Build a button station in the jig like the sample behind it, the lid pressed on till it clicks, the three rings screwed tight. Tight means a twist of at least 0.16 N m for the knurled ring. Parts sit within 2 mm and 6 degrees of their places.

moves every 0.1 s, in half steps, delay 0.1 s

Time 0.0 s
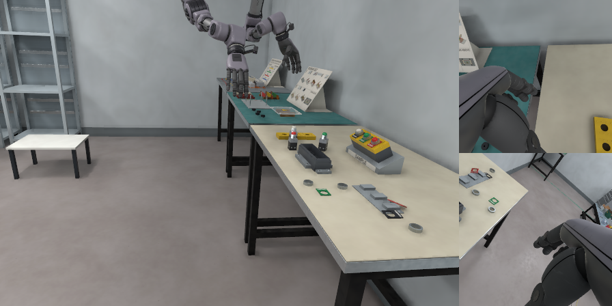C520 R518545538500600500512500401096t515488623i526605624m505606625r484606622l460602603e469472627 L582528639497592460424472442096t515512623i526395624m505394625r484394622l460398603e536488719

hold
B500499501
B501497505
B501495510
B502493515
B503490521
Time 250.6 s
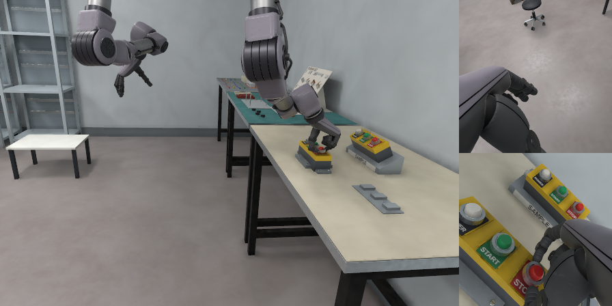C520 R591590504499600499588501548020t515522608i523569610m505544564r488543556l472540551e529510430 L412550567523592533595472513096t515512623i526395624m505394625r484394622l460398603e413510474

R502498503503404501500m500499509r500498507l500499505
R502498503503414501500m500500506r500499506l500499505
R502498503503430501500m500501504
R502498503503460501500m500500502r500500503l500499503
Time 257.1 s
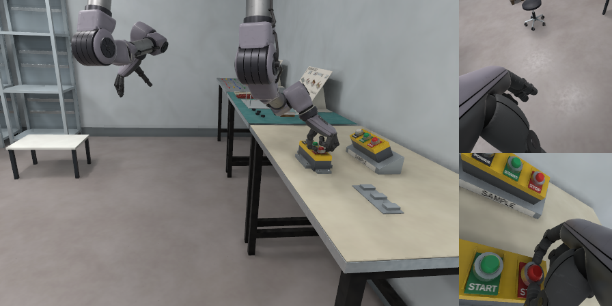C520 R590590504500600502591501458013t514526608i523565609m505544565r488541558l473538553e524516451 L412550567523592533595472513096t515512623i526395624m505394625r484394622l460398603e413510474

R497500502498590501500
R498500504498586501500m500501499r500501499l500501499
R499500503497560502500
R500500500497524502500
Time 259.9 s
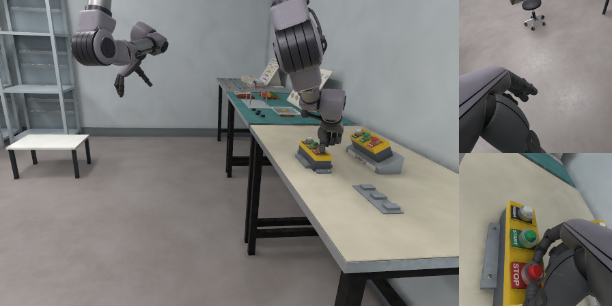C520 R591590505500600500539500592014t515526609i523566611m505543574r489540566l473537559e543504423 L412550567523592533595472513096t515512623i526395624m505394625r484394622l460398603e413510474

R499502498500538500500t501501498i500496497m500500498r500500499l500500499
R499502498500554500500t502504497i500492496m500500497r500500497l500500497
R497500499500568500500t502507497m500500497
R496500498500582500500t502509497i500492497m500500497r500500497
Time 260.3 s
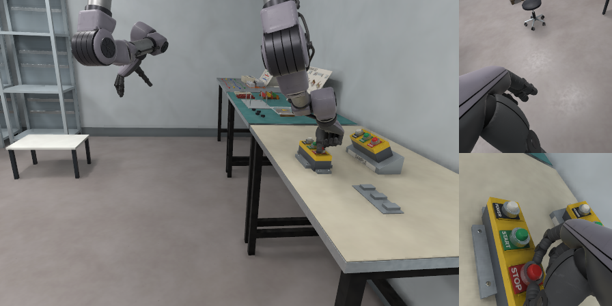C520 R591590504499600500567501575013t515526608i523565609m505543572r489540564l473537557e536506424 L412550567523592533595472513096t515512623i526395624m505394625r484394622l460398603e413510474

R496500498499586498500m500500497r500500497l500500498
R497500499499588498500t502508498m500500497l500500498
R497500499499588498500i499492497m500500497r500500497l500500498
R496500500499588498500m500500497r500501497l500501498
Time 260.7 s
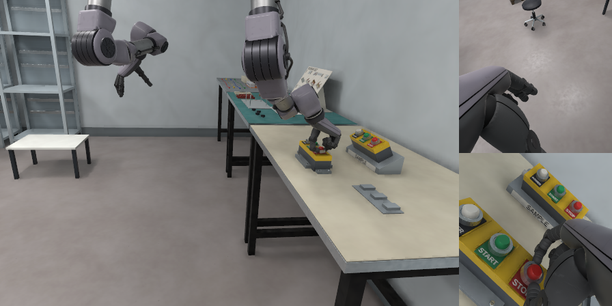C520 R590590503499600501599501514013t515526608i522565609m505543568r489540560l473537555e525512435 L412550567523592533595472513096t515512623i526395624m505394625r484394622l460398603e413510474

R496500500500590500500
R497500502500588500500m500500497r500501498l500501498
R497500502497590499500
R495500503498590501500
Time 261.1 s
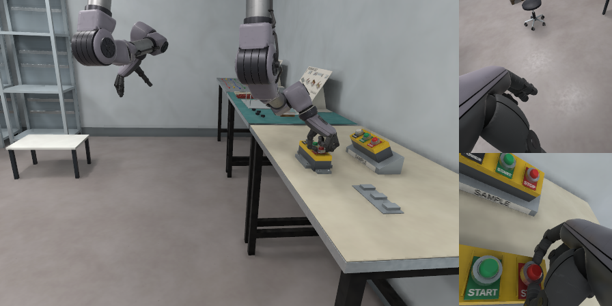C520 R590590503501600502586500450013t514526608i522564609m505543565r488541557l473538552e524516451 L412550567523592533595472513096t515512623i526395624m505394625r484394622l460398603e413510474

R498500504498588501500m500501498r500501499l500501499
R498500504498586501500
R498500504497558502500
R499500503497524502500
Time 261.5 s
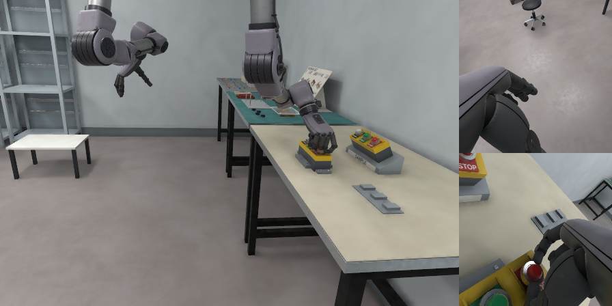C520 R589590504501600501549501413013t514526608i522564609m505544563r488542556l472539551e529516462 L412550567523592533595472513096t515512623i526395624m505394625r484394622l460398603e413510474

hold
Rm500501500r500501499l500501499
Rt503504498i500495498
Rt503503499i500497499r500501500
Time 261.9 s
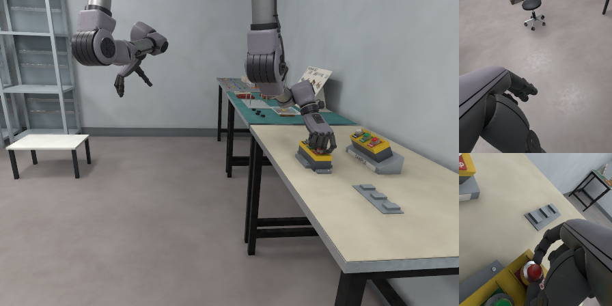C520 R589590504501600500544500410013t514526608i522564609m505545563r488543556l472540551e530516465 L412550567523592533595472513096t515512623i526395624m505394625r484394622l460398603e413510474

R501500502500498500500t502502499i500498499r500500501l500500501
R503500501500490500500t500501500i500499500l500500501
R502500499500468500500t499500500i500499500m500499500r500499500
R503500498501428502500t499499500i500500499
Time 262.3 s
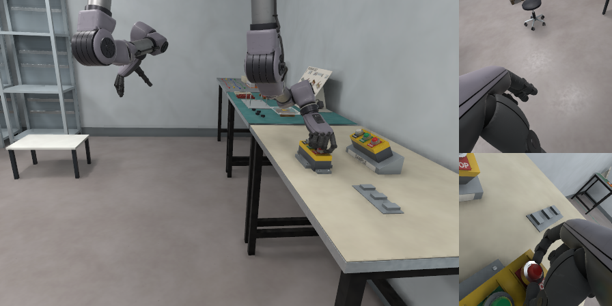C520 R589590504501600500550500413014t515526608i523566610m505545563r488543556l472540551e530516465 L412550567523592533595472513096t515512623i526395624m505394625r484394622l460398603e413510474

R505500497501396502500t500499500i500501500
R505500497502380499500t500498500
R503500498502380499500t500496500i500503500
R504500500502378499500
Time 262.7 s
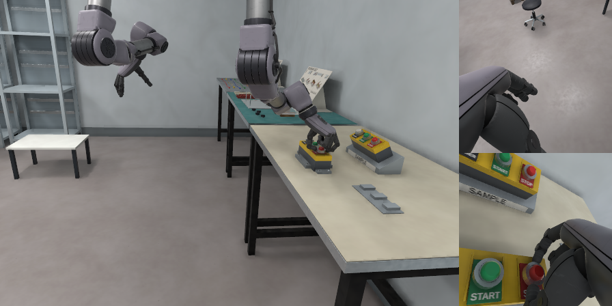C520 R590590504499600500596501471017t514524608i523567610m505544563r488542556l472540551e524516449 L412550567523592533595472513096t515512623i526395624m505394625r484394622l460398603e413510474

R504500500503382501500t500498500i500503500m500500501r500500501l500499500
R503500501503388501500t501501500i500501500m500499506r500499505l500498503
R504498502503394501500m500498507r500498506l500499504
R504498502503404501500m500499507r500498507l500499505
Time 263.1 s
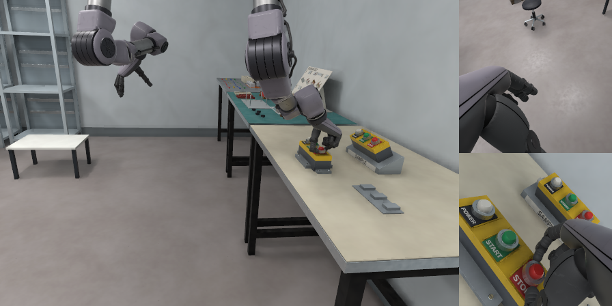C520 R591590504499600499579501562019t515522608i523570610m505543568r488541560l473539554e531508427 L412550567523592533595472513096t515512623i526395624m505394625r484394622l460398603e413510474

R504498502503414501500m500500506r500499505l500499505
R502500503503424501500m500501504r500500504
R501498502503454501500
R499498503501484502500l500500501
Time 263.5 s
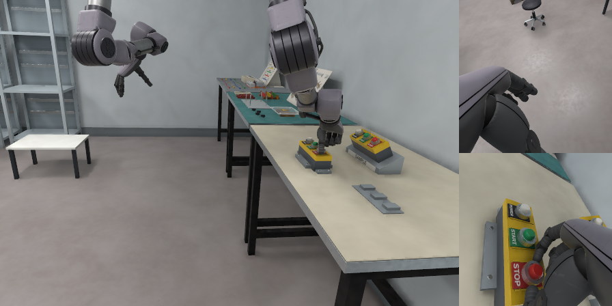C520 R591590505501600500538499592019t515523608i523570610m505543573r489540566l473538559e542504423 L413550567523592533595472513096t515512623i526395624m505394625r484394622l460398603e413510474

Rm500500501
hold
R502500499t500502500i500498500
R502500499500502500500t500505500i499494500
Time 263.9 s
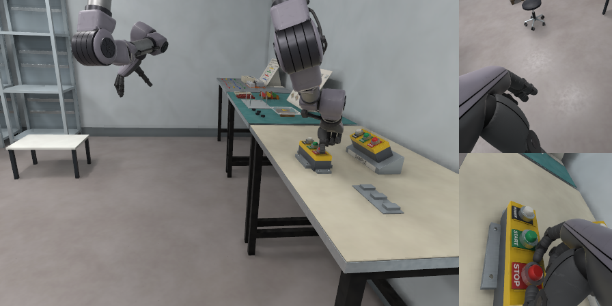C520 R591590505500600500537500593019t515523608i523570610m505543574r489540566l473538559e543504423 L412550567523592533595472513096t515512623i526395624m505394625r484394622l460398603e413510474

R502500499500506500500t500509500i499495500
R499500498500516500500t500509500i499495500
R499502498500528500500t501500499i500498499
R499502498500542500500t502501498i500494497m500500497r500500498l500500498
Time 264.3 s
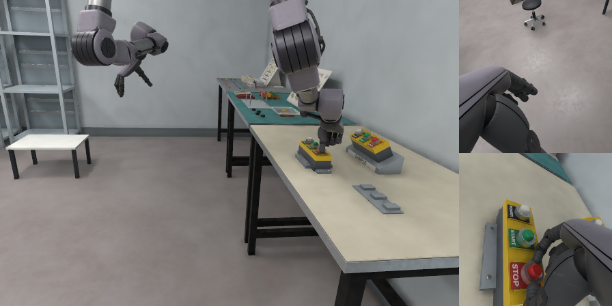C520 R591590504500600500548500588013t514527609i523567611m505543574r489540566l473538559e540505423 L412550567523592533595472513096t515512623i526395624m505394625r484394622l460398603e413510474

R499502498500556500500t502505496i499491495r500500497
R499502498500572500500m500500497l500500497
R496502498500584500500t501509497i499492497m500500497r500500497
R496500498499586498500m500500497r500500497l500500498
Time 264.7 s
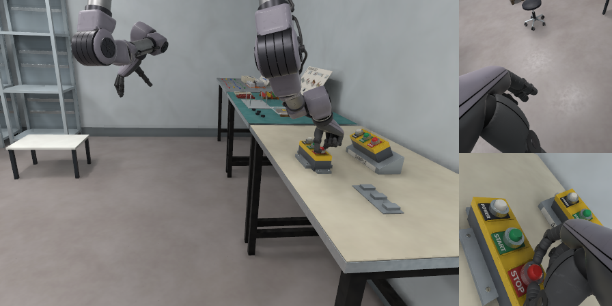C520 R591590504499600501579501561013t515526608i523565609m505543571r489540563l473538557e533508426 L412550567523592533595472513096t515512623i526395624m505394625r484394622l460398603e413510474

R496500498499590498500t502508498m500500497l500500498
R497502499499590498500m500500497r500500497l500500498
R497502499497590499500
R497500499498588501500m500500497r500501497l500501498
